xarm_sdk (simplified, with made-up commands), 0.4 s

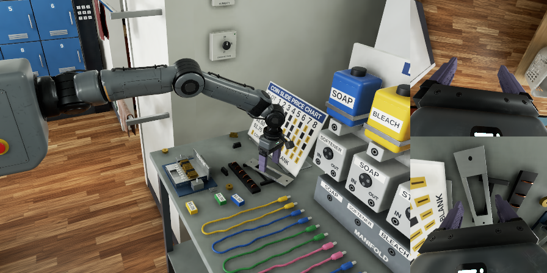R -46 -891 51, 0 0 -100, -38 93 0, 72. L 579 58 34, 0 0 -100, 0 100 0, 94. Base. Camera -916 -289 786, 80 -31 -51, -37 -93 -1
right.set_servo_cartesian([-46.3, -891.2, 50.9, 179.8, -0.1, -157.9])
right.set_gripper_position(655)
left.set_servo_cartesian([579.3, 58.1, 33.8, -180.0, 0.0, 180.0])
left.set_gripper_position(850)
base.move(0.0, 0.0, 0.0)

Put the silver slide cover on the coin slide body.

right.set_servo_cartesian([-46.2, -891.1, 44.5, 179.9, -0.2, -158.0])
left.set_servo_cartesian([579.3, 58.3, 33.8, -180.0, 0.0, 180.0])
base.move(-0.1, 0.1, 0.0)
